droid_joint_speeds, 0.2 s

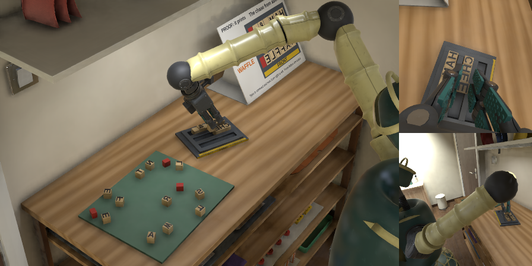R joints 134 29 45 96 -61 -100 -16, 717 -250 79, -24 -44 -86, -88 48 0, 21. Torso joints 367. Base. Camera -11 1078 1150, 41 -69 -60, -86 -51 0

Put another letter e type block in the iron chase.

[-0.04, -0.01, -0.04, 0.04, -0.02, 0.09, 0.04, 0.88, 0.000, 0.000, 0.000, 0.00]
